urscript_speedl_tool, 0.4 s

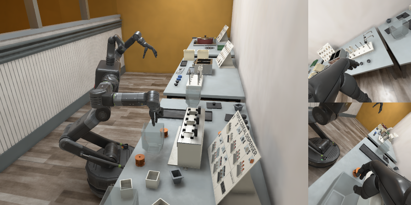R -27 667 1238, 0 100 0, 14 0 99, 25, tips 15 27 124, 24 67 125, 6 66 125, -10 40 66, -21 39 60. L -61 486 2199, 0 100 0, -100 0 -10, 96, tips 15 12 123, 21 -106 124, 4 -106 125, -13 -107 122, -28 -104 102. Base. Camera 831, -2 40 92, 100 4 0

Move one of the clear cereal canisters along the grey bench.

speedl(in_tool([0.001, -0.001, 0.033, 0.00, 0.00, 0.00]), a=5) # right
rq_move(189) # right
set_thumb([0.000, 0.000, 0.000]) # right
set_index([0.000, 0.000, 0.000]) # right
set_middle([0.000, 0.000, 0.000]) # right
set_ring([0.000, 0.000, 0.000]) # right
set_little([0.000, 0.000, 0.000]) # right
speedl(in_tool([0.000, 0.000, 0.000, 0.00, 0.00, 0.00]), a=5) # left
rq_move(0) # left
set_thumb([0.000, 0.000, 0.000]) # left
set_index([0.000, 0.000, 0.000]) # left
set_middle([0.000, 0.000, 0.000]) # left
set_ring([0.000, 0.000, 0.000]) # left
set_little([0.000, 0.000, 0.000]) # left
set_base([0.000, 0.000, 0.000])
